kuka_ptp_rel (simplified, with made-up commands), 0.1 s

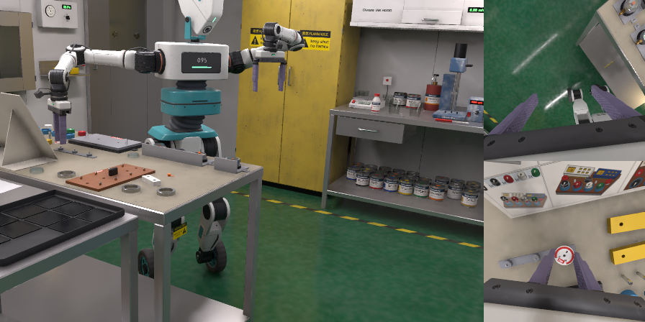R joints 84 125 -99 102 -90 76 57, 146 -641 47, 0 -1 -100, -99 -17 0, 44. L joints 126 51 -101 113 -63 97 -119, 382 219 272, 0 0 -100, 0 -100 0, 128. Torso joints 360. Base. Camera 2217 -1032 512, -82 51 -25, 51 86 5

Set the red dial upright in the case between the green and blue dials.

R: PTP_REL {A1 -0.68, A2 0.11, A3 3.30, A4 2.31, A5 0.72, A6 2.48, A7 0.82}
R: GRIP(37.8)
L: PTP_REL {A1 0.07, A2 -0.04, A3 0.04, A4 -0.09, A5 0.08, A6 0.08, A7 -0.02}
